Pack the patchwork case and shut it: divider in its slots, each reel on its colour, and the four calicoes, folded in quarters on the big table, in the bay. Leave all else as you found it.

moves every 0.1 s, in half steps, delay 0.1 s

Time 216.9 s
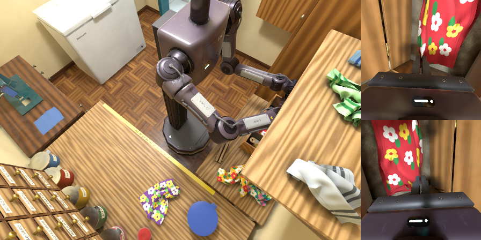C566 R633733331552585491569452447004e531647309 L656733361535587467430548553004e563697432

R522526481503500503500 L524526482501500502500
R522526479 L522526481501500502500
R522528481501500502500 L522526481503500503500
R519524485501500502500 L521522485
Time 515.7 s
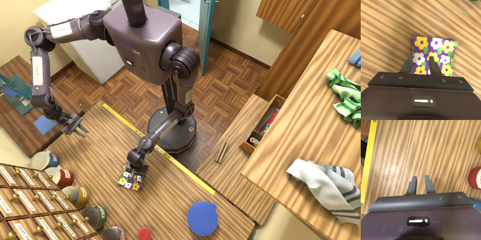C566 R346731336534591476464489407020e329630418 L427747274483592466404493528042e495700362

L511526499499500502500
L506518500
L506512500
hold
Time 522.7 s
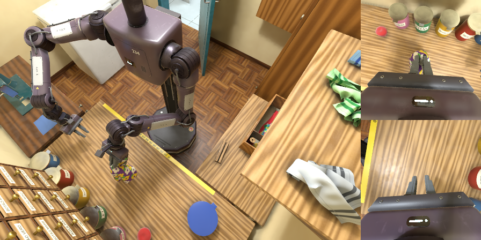C566 R346731336534591476464489407020e329630418 L411693283469581451416501554009e496696347

hold
hold
hold
hold
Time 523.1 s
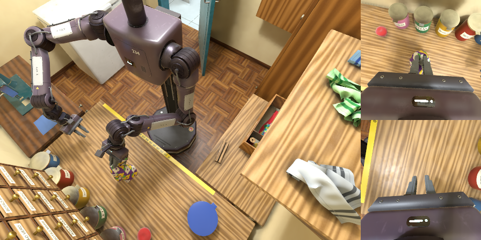C566 R346731336534591476464489407020e329630418 L411693283469581451416501554009e496696347

hold
hold
hold
hold
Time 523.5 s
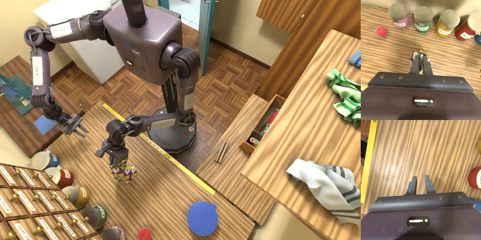C566 R346731336534591476464489407020e329630418 L411693283469581451416501554009e496696347

hold
R505496495499500496503
R511492491497502489511
R517488484493504481500
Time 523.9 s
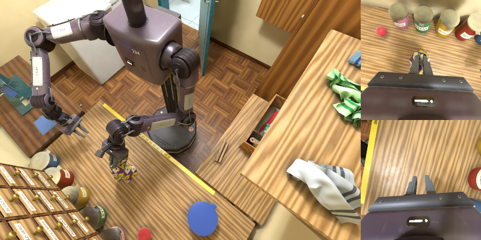C566 R346731335537590475464489407020e329630418 L411693283469581451416501554009e496696347

R521486477492506477520
R525482472489508474500
R527480470487508471515
R527478470488508470500
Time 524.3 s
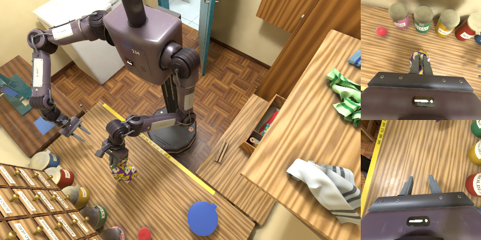C566 R350728329551580467457490410047e329633418 L411693283469581451416501554009e496696347

R526478468488506470509
R528478468488506468500
R527478470488508470507
R522480475489508474500
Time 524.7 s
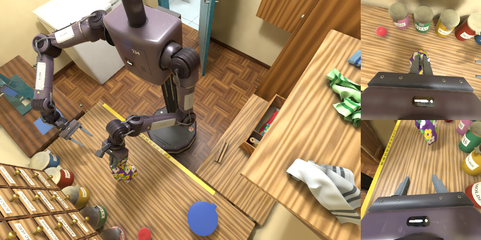C566 R356723322566562458451494413066e330639418 L411693283469581451416501554009e496696347

R518482480490506476503
R515486483492504483500
R511492491496502491500
R507496496499502496500
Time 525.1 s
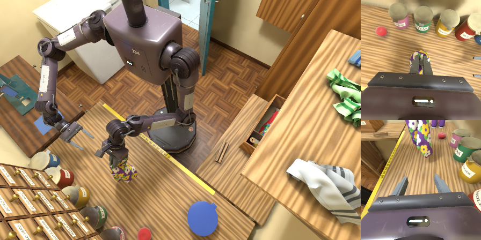C566 R359720318573548452446496416070e331645418 L411693283469581451416501554009e496696347

hold
hold
hold
hold
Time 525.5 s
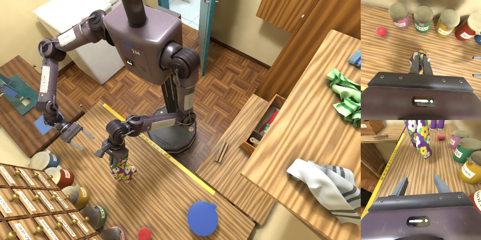C566 R359720317573547451446497416070e331646418 L411693283469581451416501554009e496696347

hold
hold
hold
hold
hold
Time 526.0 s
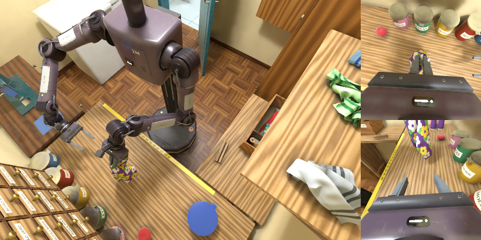C566 R359720317573547451446497416070e331646418 L411693283469581451416501554009e496696347

hold
L500502508
L494508515502500499500
L488512521
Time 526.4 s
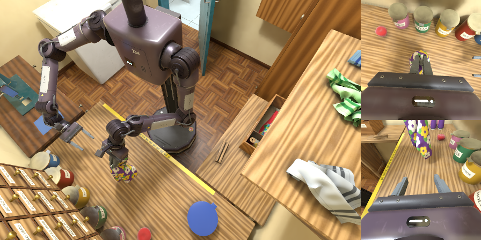C566 R359720317573547451446497416070e331646418 L411693283469581451416501554009e496696347

L484518529502500499500
L487524530504500499500
L493530525506498500500
L503534513507496498500
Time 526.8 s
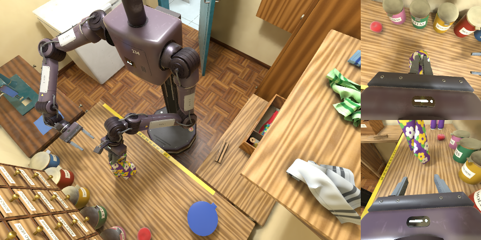C566 R359720317573547451446497416070e331646418 L408698289470583453416500554009e497696346

L514534502505494495500
L526536491505492497500
L535536481504490499500
L539532474505490497500
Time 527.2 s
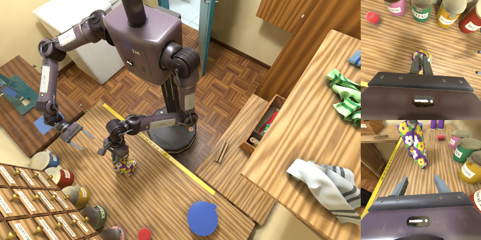C566 R359720317573547451446497416070e331646418 L410705289474585455414500550009e499696347

L539528472503490497500
L537528471502490499500
L537528471502492499500
L535528472502492499500
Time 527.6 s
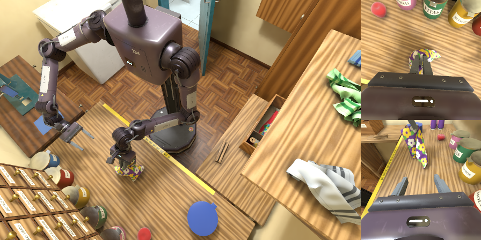C566 R359720317573547451446497416070e331646418 L417712284478587456410500544009e502697351

L535528472504492499500
L533528472504492499500
L533528472502492499500
L531528471502494499500
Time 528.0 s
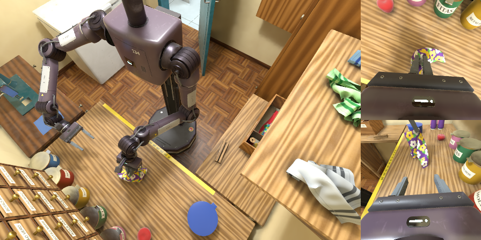C566 R359720317573547451446497416070e331646418 L425719276482589458407499538009e501699355

L531528471502494499500
L530530473502494499500
L529532473502494499500
L529534473502494499500
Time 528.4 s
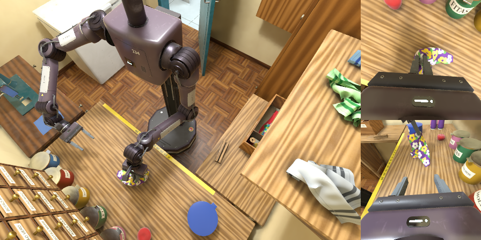C566 R359720317573547451446497416070e331646418 L431726270485590459406500533009e500699357

L529534473502494499500
L525536476504494499500
L524536475504494499500
L522532479502496499500
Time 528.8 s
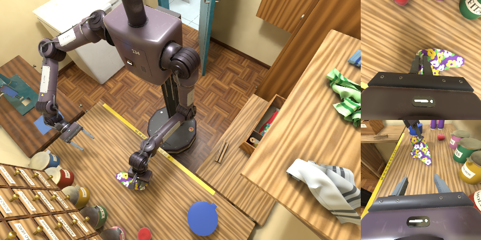C566 R359720317573547451446497416070e331646418 L437734264488591461404500529009e497699357

L519526483
L514518487502498501500
L510510493
L505504497500498500500
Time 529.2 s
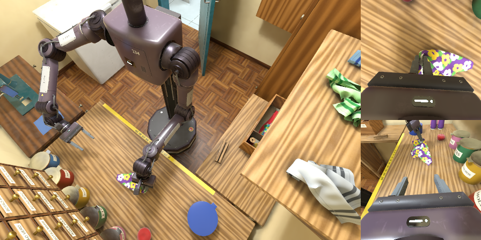C566 R359720317573547451446497416070e331646418 L441741259489592462404500527009e495699357

hold
hold
hold
hold
R507502496501502502500
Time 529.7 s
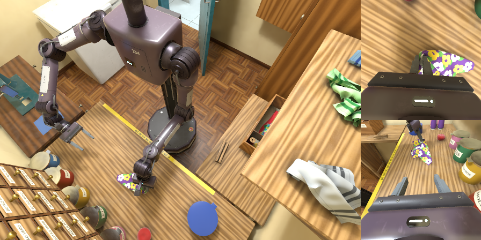C566 R359720317573547451446497416070e331646418 L441741259490592462403500526009e495699356

R513506489505506505495 L502498501500500500507
R522512481510510509500
R530516475513514512491 L504498501500500500510
R533520470515516515500 L504500501500500500504
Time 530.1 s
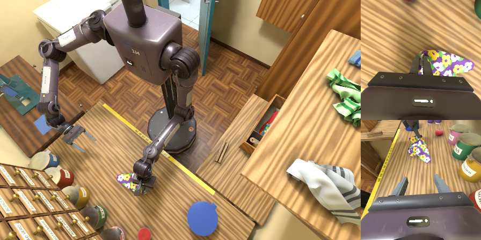C566 R362722314568554450441498419070e332646417 L441741259490592462403500526017e495699356

R536522467517518515488
R536522467518520518500e509496461 L501498502
R536522469518518518496e513498456 L501496502500500500506
R535520466516518517500e517504453 L505494505
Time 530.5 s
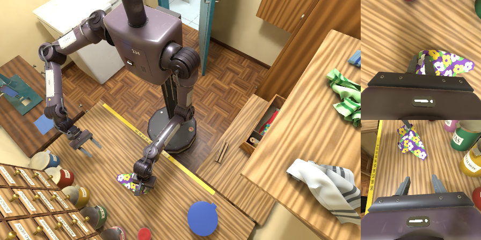C566 R370728306553568449431501428053e333646412 L441741259490592462403500526016e495699356

R536524467518520518496 L506492508500502500517
R536522467517520515500 L507490510500504500500
R536522467515518513496 L509490513500508500504
R536524467514520510500 L510488515499518498500
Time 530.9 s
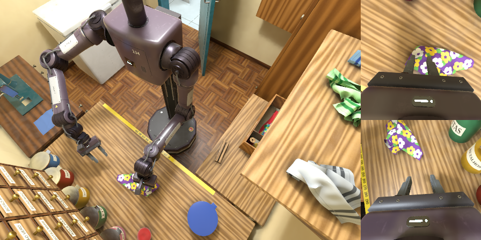C566 R377732299539578451422501438049e337648402 L442740260490592463404500527030e496699357

R535524464512522508496 L510486517499526496500
R536526462512522508500 L512484522499528496500
R538524461510522507497 L514482525499530498500
R538524461511522505500 L515480527499530498500
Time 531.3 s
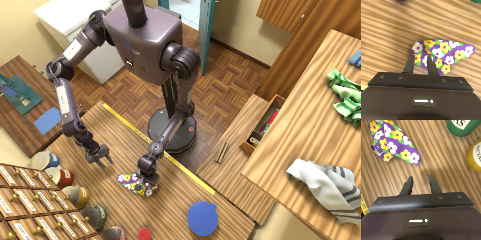C566 R384738291526585455413501451041e346651389 L444737264486592464410503543031e496700363

R535524464511522505497 L515480529499530496503
R532522469509520505500 L514482525499526496500
R526518474507516504500 L513486520499520498500
R518512480505512504500 L510488517499516498500
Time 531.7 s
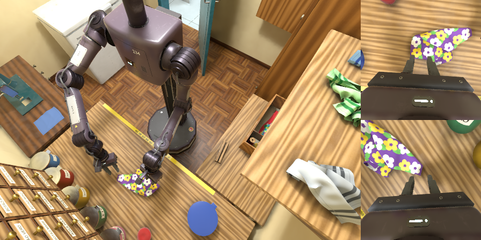C566 R393745281515590459405501467035e359654378 L448733270480592467423506564034e492700370

R513506489503508503500 L505490512501510498500
L502496507501506498500
R501498502
R499498504500500500500
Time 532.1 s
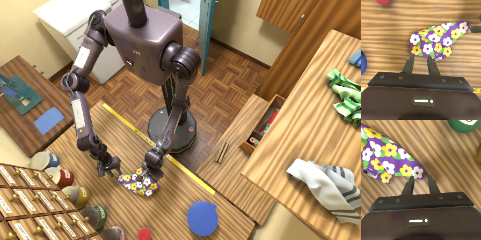C566 R395746279512591460404500472035e367655373 L449732271479593469428507569034e489700372

hold
hold
R499498502
L499496504
L497496503
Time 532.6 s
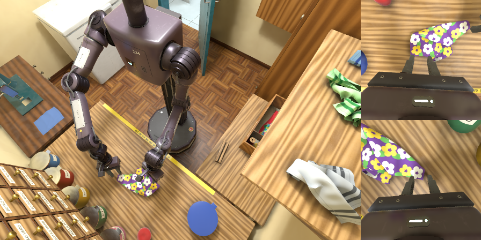C566 R395746279512591461404500472035e367655373 L449732271479593469428507569034e490700372

hold
hold
hold
R501502502
R501510502502500501500
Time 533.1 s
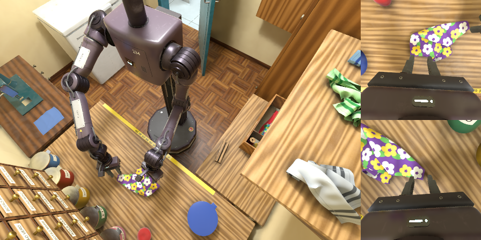C566 R395746279512591460404500472035e367655373 L449731271479593469428507569034e490700372

R504518501504500499500
R504520499505498497500
R504522499
R504520501502500499500
